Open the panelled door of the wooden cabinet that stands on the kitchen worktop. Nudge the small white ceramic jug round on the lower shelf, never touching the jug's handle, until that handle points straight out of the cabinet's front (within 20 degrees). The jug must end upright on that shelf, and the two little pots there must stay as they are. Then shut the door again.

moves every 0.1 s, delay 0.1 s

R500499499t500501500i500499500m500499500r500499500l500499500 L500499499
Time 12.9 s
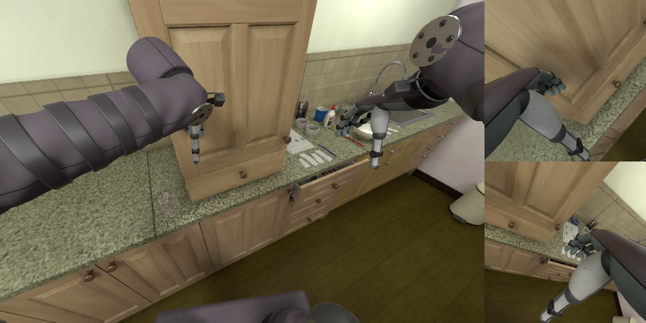C541 R568559338500600500488500599114t515476637i521609641m504609641r487610636l472611618e567538227 L466571356500600500513500401114t515524637i521391641m504391641r487390636l472389618e423532249

R500499501501500500500t500511502i500488500m500488500r500488500l501490503 L498499496
R499499504503501500500 L496499492
R499499510506501499500t500517502i500488500m500488500r500488500l500485501 L491499483501500499500
R498499515509501498500t500514500i500488500m500488500r500488500l500488500 L486497474501500498500
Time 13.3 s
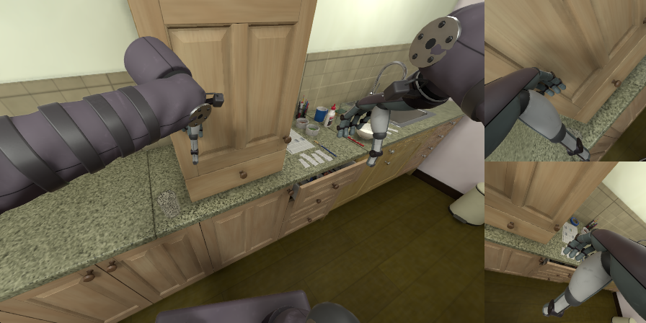C541 R568559339500600503488497599094t515488640i521597641m504598641r487598636l473599621e567538227 L465571354500600500512500401114t515524637i521391641m504391641r487390636l472389618e421533247

R498499522513501497500t500512500i500488500m500488500r500488500l500490499 L478496463501500496500
R497499528516502497500t500510500i500488500m500488500r500488500l500489500 L471495454501500495500
R496499533520502497500t500511500i500488500m500488500r500488500l500488500 L464496449502499494500
R495499535522501496500t500508500i500493500m500493500r500493500l500495500 L459496449502499494500
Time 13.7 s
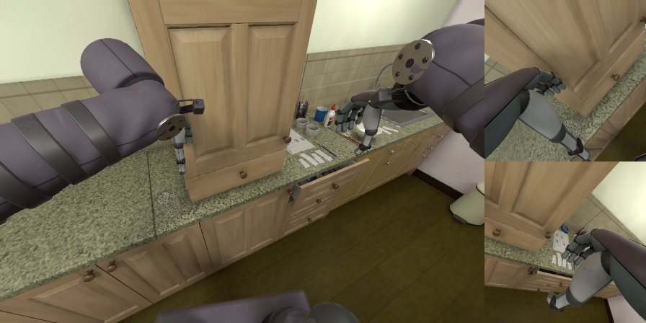C541 R568559349503598519490482598064t515503640i521582641m504583641r488583636l473583621e565538226 L457570340505600502513501401114t515524637i521391641m504391641r487390636l472389618e412537233

R495500535523500495500t500506500m500499500r500495500l500497500 L459497454502499494500
R496502535523499495500t500499500i500496500m500495500r500496500l500497500 L462498462502500495500
R496503534523497495500t500499500r500496500 L469499472501500496500
R496505533523496495500t499500500 L477499481501500497500e485517480
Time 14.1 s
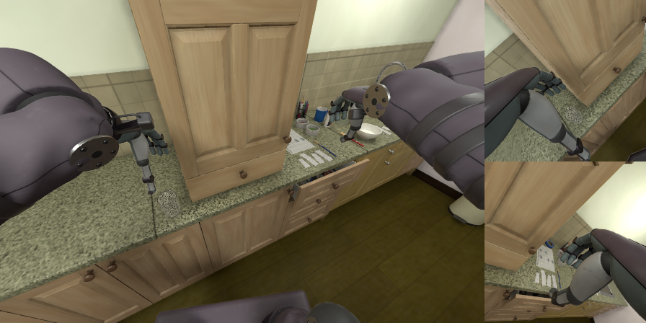C541 R567558361508591540488461591055t515507640i521577641m504578641r488577636l473579621e564538225 L446569328511599505514503401114t515524637i521391641m504391641r487390636l472389618e405544221

R495506531523495495500t500503500i500497500m500499500 L486500489
R495507530523494496500t501514499i500492498m500497499
R496507528522493496500t500501500i500499500m500499500 L497500498
R496508526522493496500i500502500m500501500
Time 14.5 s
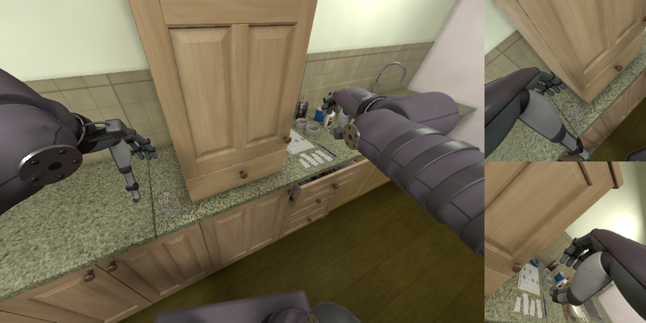C541 R565560374509575565479438575041t516515639i521570640m504573640r488575636l473578621e559536227 L441569324513599505514504401114t515524637i521391641m504391640r487390636l472389618e401549216

R496509524522492496500t499494500m500502500
R496509523522491496500m500501500
R496510522521490497500
R497510521521490497500
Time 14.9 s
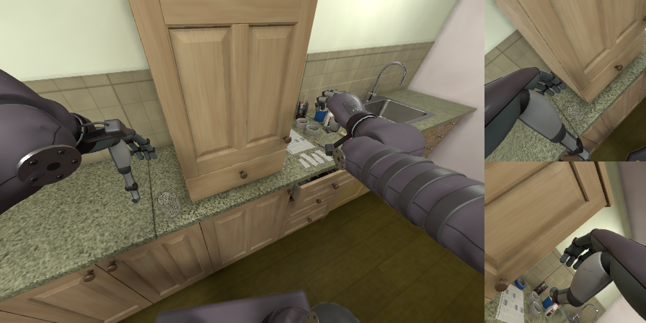C541 R564562381506559580470424558050t515510639i521574640m504575640r488575636l473578621e559534231 L441569324513599505514504401114t515524637i521391641m504391640r487390636l472389618e401549215

R496511520521490498500
R496511519521489498500
R496512517521488498500
R496513516520488499500
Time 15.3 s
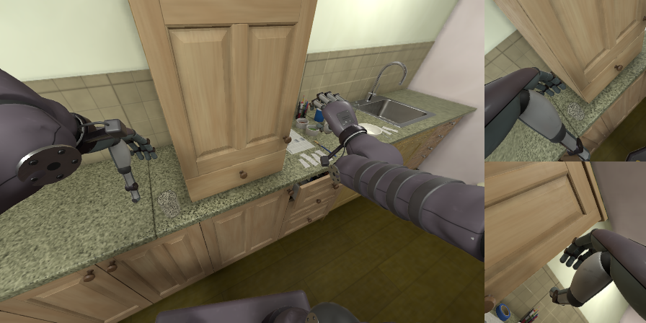C541 R562564389497539592463414535050t515509639i521574640m504575640r488575636l473578621e566533242 L441569324513599505514504401114t515524637i521391641m504391641r487390636l472389618e401549215

R496514515520487499500
R496513515520487500500
R496513514520487500500
R496514513519486501500
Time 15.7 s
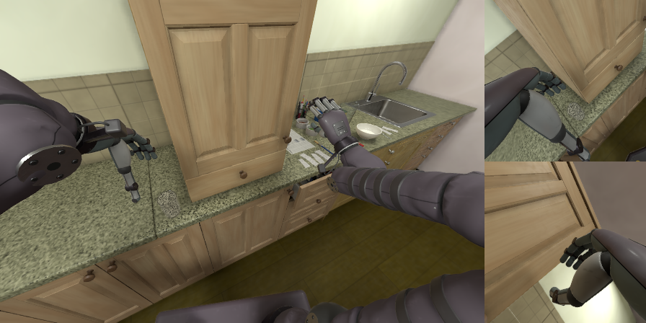C541 R560568394484517597458410509050t515509639i521574640m504575640r488575636l473578621e572533259 L441569324513599505514504401114t515524637i521391641m504391640r487390636l472389618e401549215

R496514512519486501500
R496514511518486502500
R497513509516488502500
R497511507514490502500
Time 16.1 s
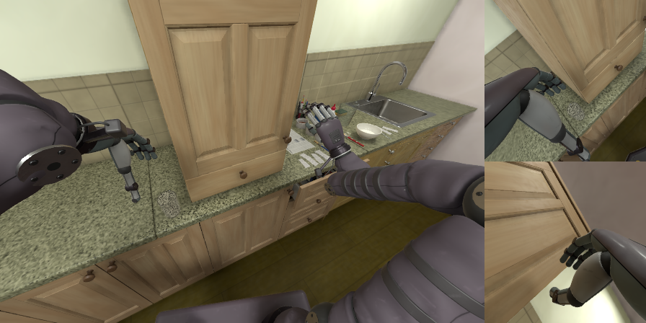C541 R558571398469496595460410483050t515509639i521574640m504575640r488575636l473578621e578538278 L441569324513599505514504401114t515524637i521391641m504391640r487390636l472389618e401549215

R498508505511492501500
R499505503508494501500
R499503502
hold
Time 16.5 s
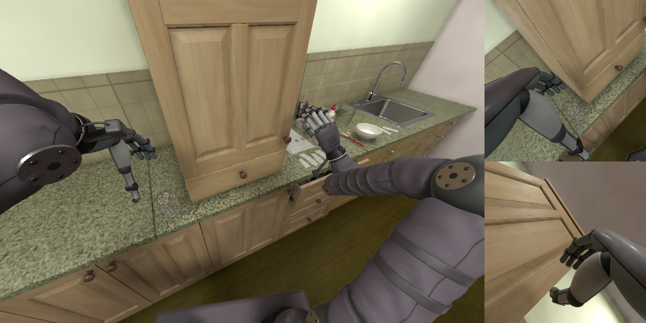C541 R556574400460484590463412469050t515509639i521574640m504575640r488575636l473578621e582544291 L441569324513599505514503401114t515524637i521391641m504391641r487390636l472389618e401549215

hold
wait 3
R500498498 L500499498
R499497498
hold
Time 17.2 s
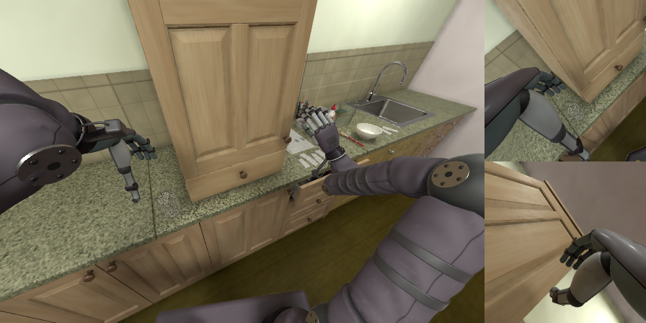C541 R556574400460484590464412468050t515509639i521574640m504575640r488575636l473578621e582544291 L441569324513599505514503401114t515524637i521391641m504391640r487390636l472389618e401549215

hold
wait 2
R500501499 L500501499
R500506499e502509500 L500506499e500507500
R500514499e502516500 L500514499e500515500
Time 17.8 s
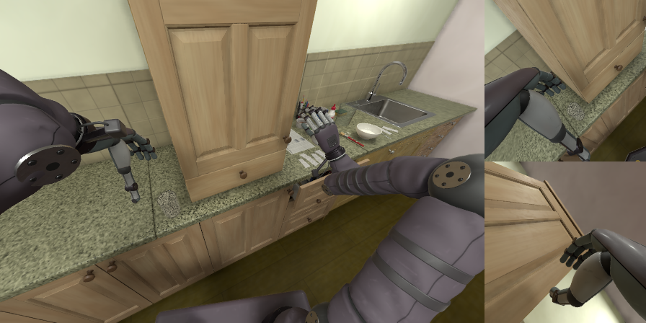C541 R556574400460484590464412468050t515509639i521574640m504575640r488575636l473578621e582544291 L441569324513599505514503401114t515524637i521391641m504391640r487390636l472389618e401550215

R500523499e501524501 L499522499e500523500
R500529499e501528503 L499529499e500527499
R500531499e501529503 L500531499e500528498
R500530499e501529503 L500531499e500528498
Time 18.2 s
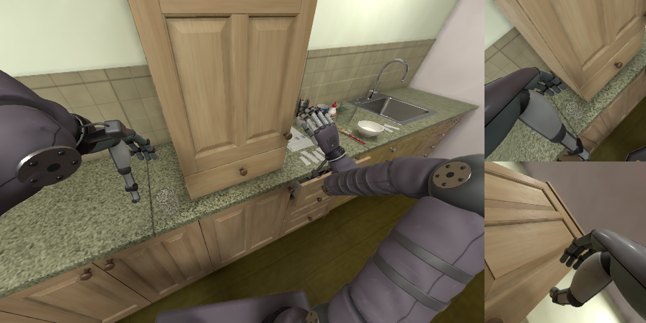C541 R557580397460484590464412468050t515509639i521574640m504575640r488575636l473578621e583550288 L442575321513599505514503401114t515524637i521391641m504391640r487390636l472389618e402555212

R500527499e500528501 L500527499e500527500
R500527499e500528501 L500527499e500527500
R500526499e500528501 L500526499e500527500
R500526499e500527501 L500527499e500527500
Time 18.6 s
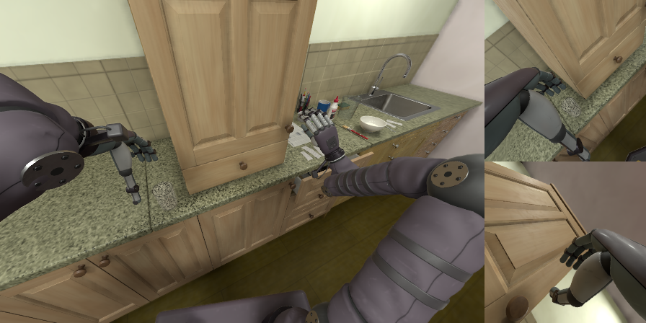C541 R557578399460484590464412468050t515509639i521574640m504575640r488575636l473578621e583548291 L442574323513599505514503401114t515524637i521391641m504391640r487390636l472389618e402553213

R500525499e500527500 L500525499e500527500
R500525499e500527500 L499525499e500527500
R500525499e500527500 L499525499e500527500
R500525499e500527500 L500526499e500527500
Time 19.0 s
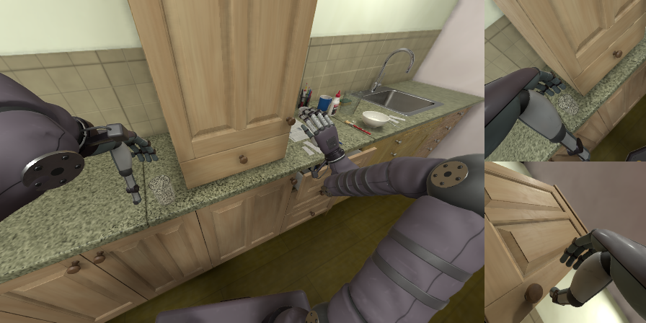C541 R558582396460484590464412468050t515509639i521574640m504575640r488575636l473578621e584553288 L443578319513599505514503401114t515524637i521391641m504391641r487390636l472389618e402558210

R500523499e500526499 L500524499e500527501
R499519499e499524497 L500519499e501525502
L500511499e501517502
hold
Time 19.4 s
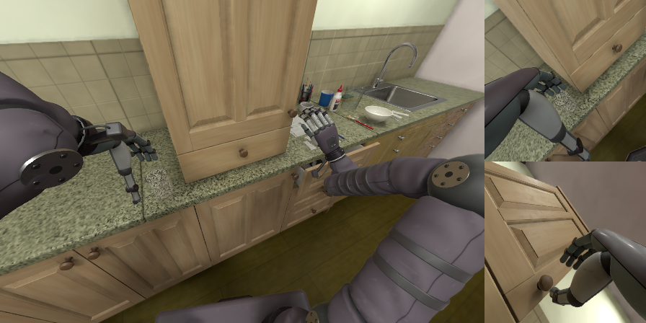C541 R557581399460484590464412468050t515509639i521574640m504575640r488575636l473578621e583551290 L442576322513599505514503401114t515524637i521391641m504391640r487390636l472389618e401556214

hold
hold
hold
R499500502
R497499507
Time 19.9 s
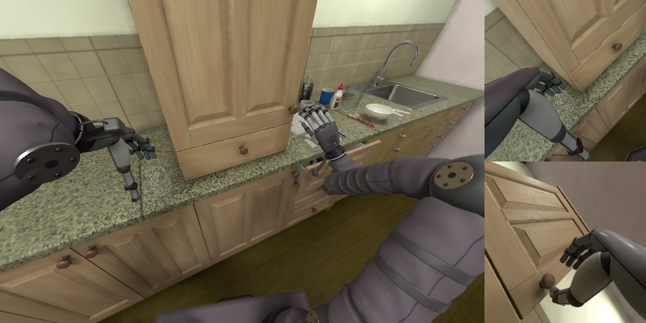C541 R558577397460484590464412468050t515509639i521574640m504575640r488575636l473578621e583548287 L443573321513599505513503401114t515524637i521391641m504391640r487390636l472389618e402553213

R493498514501499500500
R491498520
R489497523
R489496524
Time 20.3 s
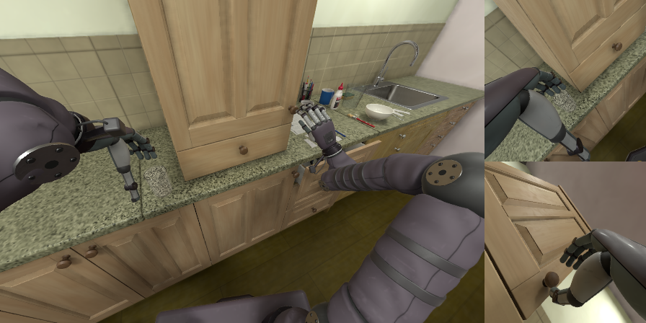C541 R555577403459483590464413467050t515509639i521574640m504575640r488575636l473578621e583550292 L443573321513599505513503401114t515524637i521391641m504391640r487390636l472389618e402554213

R489496521
R491496519t500505500i500494500m500494500r500494500l500494500
R493497514t500511500i500488500m500488500r500488500l500488500
R495497510t500511500i500488500m500488500r500488500l500488500
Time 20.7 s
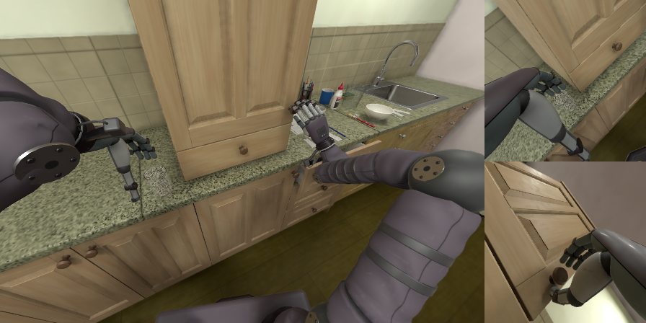C541 R552576409459483590464413467045t515512639i521571640m504572640r488572636l473575621e583552295 L443573321513599505513503401114t515524637i521391641m504391641r487390636l472389618e402554213

R497498505t500508500i500488500m500488500r500488500l500488500
Rt500499500i500499500m500499500l500492500
Rt501508498i499495498m500498498r500497500l500497500
Rt502521495i499491496m500496497
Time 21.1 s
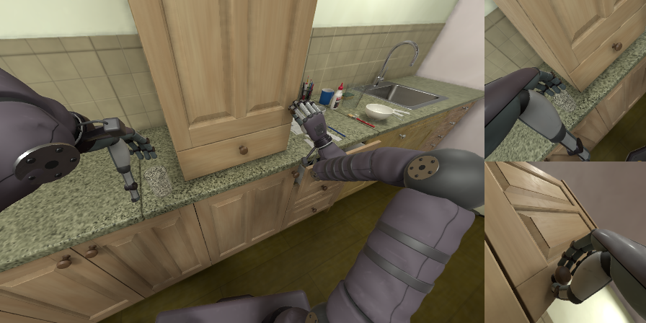C541 R551575411459483590464413467032t515517640i521563641m504564642r488558636l473561621e582553297 L443573321513599505513503401114t515524637i521391641m504391640r487390636l472389618e402554213

Rt503529492i499485494m500492496
Rt502526493
Rt502528492i499482493m501488496r500498500l500497500
Rt502520495i499486495m501490497
R500499498t502518496i499487496m501491497r500498500
R501499497i498487496
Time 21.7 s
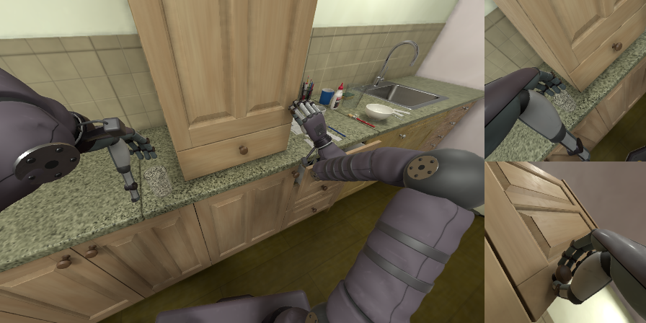C541 R551576411460483590464413467028t515520639i522563640m504565641r488557636l473559621e582553297 L443573321513599505513503401114t515524637i521391641m504391640r487390636l472389618e402554213

R502499494500501500500t501519496
R503498491
R505498485499502500500
R508498478498501499500t502521495
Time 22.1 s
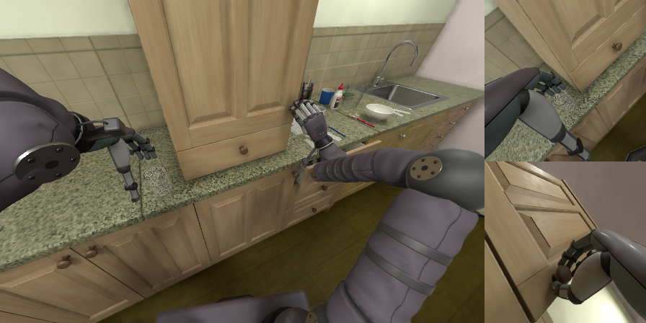C540 R552571413459484590464413467028t515520639i521563641m504564641r488557636l473559621e584547300 L444568323513599505514503401114t515524637i521391641m504391641r487390636l472389618e405548214

R511497467496500498500t502524494i499485495m500490497
R514497457495499496500t503527492i499484494m500489496 L500499498
R515497449494499496500t502524494i498485495m501490497
R515496445493498495500t503527492i498484494
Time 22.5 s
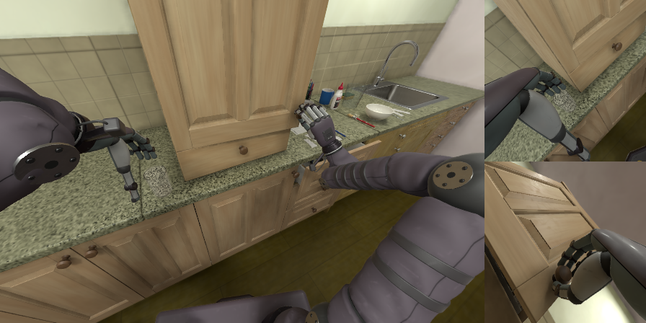C540 R556570401459490591460412472028t515520639i522562641m503564641r488557636l473559621e584541287 L444568323513599505514503401114t515524637i521391641m504391641r487390636l472389618e405548214

R513496443493498496500t503529492i498483494m501489496
R510496444493498496500
R508497447494499497500t502528492
R506497453495499497500
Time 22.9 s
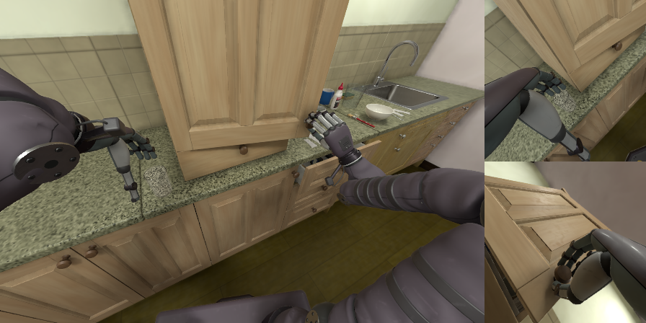C541 R559575379459499591456412480027t516520639i522562641m504564640r488557636l473559621e578540266 L443573321513599505513503401114t515524637i521391641m504391641r487390636l472389618e402553213

R504497462496500498500
R503498472497500499500
R502498482498500499500t500515497i499491497m500495498
Rt499500500i500501500m500500501
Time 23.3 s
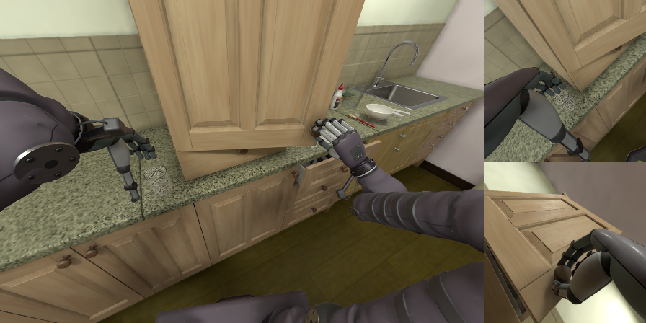C541 R560575369459504591455412483027t516520639i522562641m504564640r488557636l473559621e575538257 L443573321513599505513503401114t515524637i521391641m504391641r487390636l472389618e402554213

Rt500498500i500502500m500502500r500502500l500502500
Rt499496500i500504500m500504500r500505500l500505500
Rt499491500i500511499m500509499r501510500l500513500
Rt499491500i499511499r500511500
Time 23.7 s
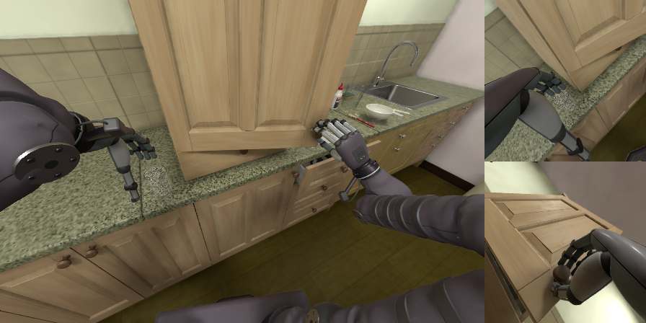C541 R561575367459504591454413484034t516517639i522566641m504567641r488560636l473562621e574538254 L443573321513599505513503401114t515524637i521391641m504391641r487390636l472389618e402554213

Rt499495500i499507499m500505500r500511500l500510500
Ri499500500r499508500l500507500
R502498499
R507496499t500501500l500502500
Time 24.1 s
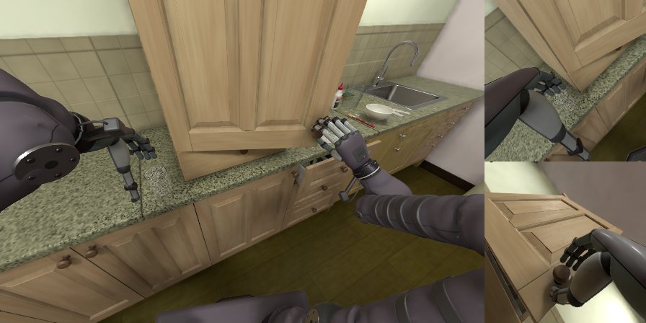C541 R561575367459504591454413483048t515510639i521574640m504573640r487573636l473575621e574538255 L443573321513599505513503401114t515524637i521391641m504391640r487390636l472389618e402554213

R515492498499499500500
R524488499498498500500
R530487501496495500500
R534489505492490501500
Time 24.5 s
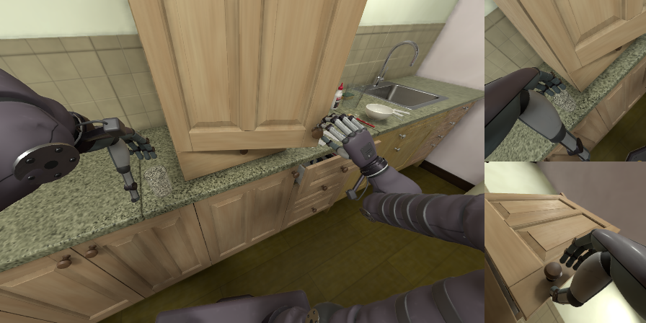C541 R566572367458505590455412484047t515511639i521573641m504573640r487574636l473576621e574538254 L442573321513599505513503401114t515524637i521391641m504391641r487390636l472389618e402554213

R533492510489486501500
R530495515487484501500
R523497520486483501500
R514498525485482501500
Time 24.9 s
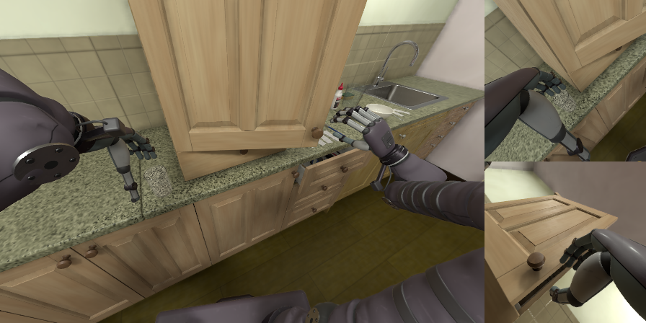C541 R576570371442517580458410489047t515511639i521573641m504573640r487574636l473576621e579540263 L443573321513599505513504401114t515524637i521391641m504391641r487390636l472389618e401554213

R506498530485482501500
R501498533485482501500
R498498533485482501500
R496498532485482501500
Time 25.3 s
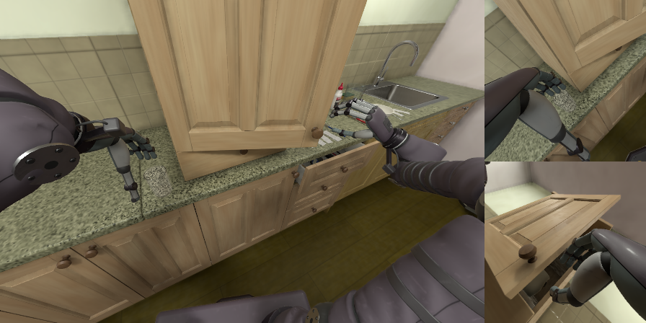C541 R577571380427529561460408496047t515511639i521573641m504573640r487574636l473576621e585546277 L443573321513599505513504401114t515524637i521391641m504391640r487390636l472389618e401554213

R492501528485482501500
R486506521485483501500
R479512512486482501500
R473516503486482501500
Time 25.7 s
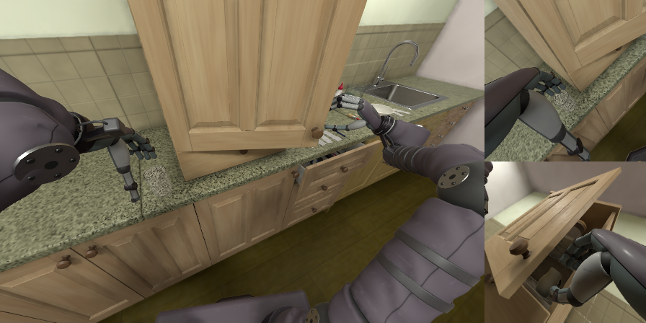C541 R573573387416537539461408504047t515511639i521573641m504573640r487574636l473576621e588552290 L442573321513599505513503401114t515524637i521391641m504391640r487390636l472389618e401554213

R470519498486482501500
R468520495486483501500
R472518491487485501500
R478514485490488500500
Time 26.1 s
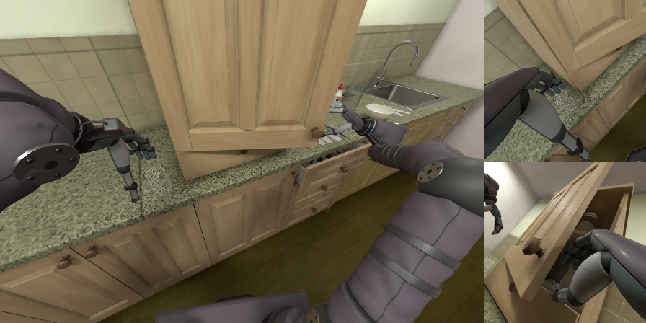C541 R564579386410540518461409510047t515511639i521573641m504573640r487574636l473576621e589555295 L442573321513599505513503401114t515524637i521391641m504391640r487390636l472389618e401554213

R486508477494492499500t500488500i500512500m500512500r500512500l500512500
R492503468497495497500t500480501i500524500m500523500r500524500l500524500
R497498460500498495500t501473500i500532500m500532500r501527501l500528499
R498496452501499493500t500477498i500524499r501522500l500520498
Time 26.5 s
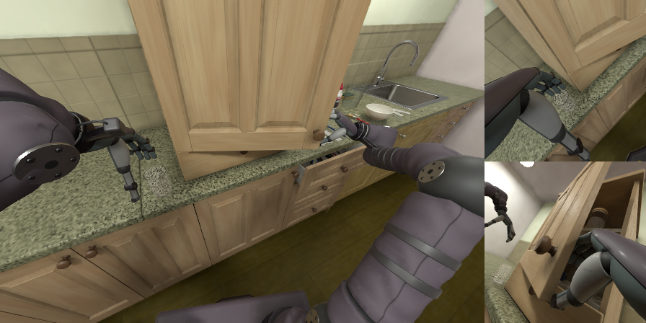C540 R560577379410543505458410513088t515492641i521596641m504595641r487596637l473599621e589548296 L444568323513599505514503401114t515524637i521391641m504391640r487390636l472389618e404548214

R498495446501499492500t501484497i500514500m500514500r500515499
R496494442501499491500t500490497i500505500r500508499
R493494440502498490500t500496499l500503499
R489493439502498490500l500503498
